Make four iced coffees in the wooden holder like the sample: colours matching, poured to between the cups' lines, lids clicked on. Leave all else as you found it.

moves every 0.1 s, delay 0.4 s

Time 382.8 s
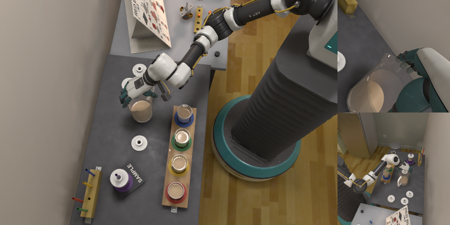C569 R469776370500600500403500475096t515482621i521611622m504607624r488604622l472601604e547743435

R502503498501522501500
R502503498501522500500
R502503498501522500500
R502503498500522501500
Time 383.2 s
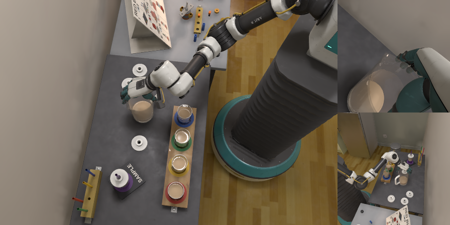C569 R470776370500600500400500503096t515482621i521611622m504607624r488604622l472601604e550748426

R501503499500522501500t500514504i500491503r499499500
R501503499501522501500
R501503498501522500500
R502502498501521500500
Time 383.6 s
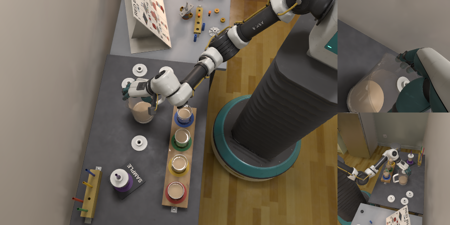C569 R470776369500600500405500531096t516482621i521611622m504607624r488604622l472601604e552749415

R501502498500520500500t502511504m500497501r501497501
R501502499500517500500
R501502499500513500500t503513504i499491503
R502503500501509500500t502510503i499494502m500498500r500499500
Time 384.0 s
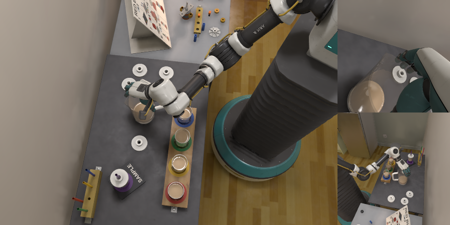C569 R470777368500600500418500557096t514484621i522610622m504607624r487604622l472601604e552748405

Rt500504502i500498501m500499500
Rt499498499i500501499m500501499r500501500l500501500
Rt499496498i500503498m500504498r500504500l500502499
Rt500495497i500505497m500506497r500506499l500504497
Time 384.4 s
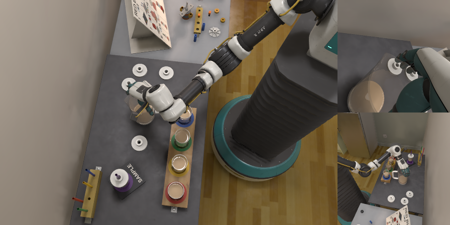C569 R470776368500600499431500572096t515482621i522610622m504607625r487603622l472601604e551746398

R501500500t500490493i500513491m500512492r500512493l500514490
Rt503491494m500511493l500513490
Rt500495496i500505496r501507495
Rt500500499i499499500r500507495
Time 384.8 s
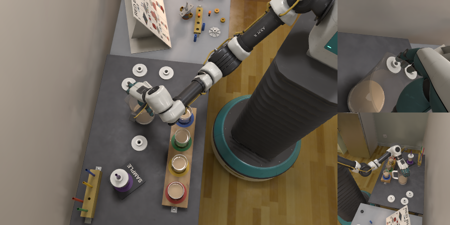C569 R470777368500600500432500574096t514480620i522613620m504609623r487606622l472602604e551745397

Rr500505497
hold
hold
R502493500
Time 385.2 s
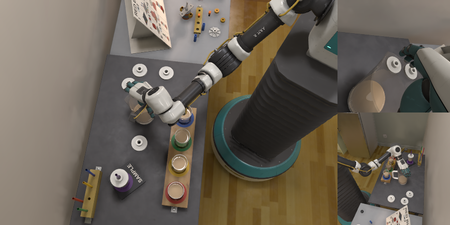C569 R470778368500600501432500574096t516471614i522623613m504621616r487617615l473612596e551745397

R502488500
R502479500
R501474501l499504497
R501475501
